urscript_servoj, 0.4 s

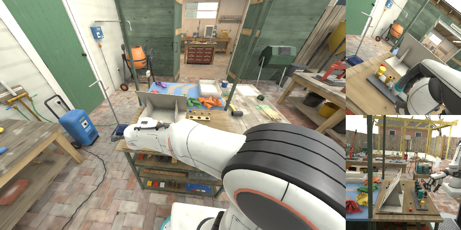R joints -54 4 123 -83 42 90, 489 389 144, 24 3 -97, 96 14 25, 32, tips 21 40 176, 33 94 178, 9 93 178, -14 57 94, -30 55 84. Torso joints 455. Base. Head 6 40. Camera 25 168 711, 76 9 -64, 11 -99 0
servoj([-0.9503, 0.0639, 2.1395, -1.4455, 0.7352, 1.5713])
rq_move(194)
set_thumb([0.021, 0.040, 0.176])
set_index([0.033, 0.094, 0.178])
set_middle([0.009, 0.093, 0.178])
set_ring([-0.014, 0.057, 0.094])
set_little([-0.030, 0.055, 0.084])
set_torso([0.455])
set_base([0.000, 0.000, 0.0000])
set_head([0.1125, 0.6923])

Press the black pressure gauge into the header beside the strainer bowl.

servoj([-0.8708, -0.0170, 2.3463, -1.7429, 0.7871, 1.8866])
rq_move(192)
set_thumb([0.021, 0.039, 0.176])
set_middle([0.009, 0.094, 0.178])
set_little([-0.030, 0.056, 0.084])
set_base([0.000, 0.000, 0.0003])
